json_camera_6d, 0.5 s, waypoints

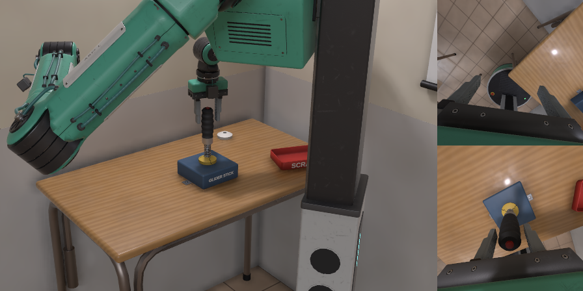R -33 -84 1834, -1 91 41, 93 -14 34, 52. L -351 -3 1413, -1 91 41, 31 -38 87, 110. Base. Camera 869, 1 -91 -41
{"right": {"position": [-0.033, -0.084, 1.834], "rotation": [-0.371, -0.383, 0.846, 0.928, -0.142, 0.343], "gripper": 0.052}, "left": {"position": [-0.351, -0.003, 1.413], "rotation": [-0.949, -0.133, 0.284, 0.314, -0.384, 0.868], "gripper": 0.110}, "base": [0.000, 0.000, 0.000]}

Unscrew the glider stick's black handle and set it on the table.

{"right": {"position": [-0.033, -0.082, 1.836], "rotation": [0.207, -0.397, 0.894, 0.978, 0.093, -0.185], "gripper": 0.052}, "left": {"position": [-0.351, -0.003, 1.414], "rotation": [-0.949, -0.132, 0.285, 0.314, -0.385, 0.868], "gripper": 0.110}, "base": [0.000, 0.000, 0.000]}
